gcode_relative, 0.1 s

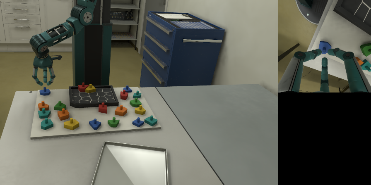R 176 -309 80, 0 1 -100, 99 -16 0, 22, tips 0 -19 152, 17 10 152, -17 10 153. Base. Camera 1451 -353 691, -81 37 -46, 37 92 10

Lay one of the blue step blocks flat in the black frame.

G91 G1 X0.1 Y-0.3 Z-2.9 A0.0 B0.0 C0.0 S21.4
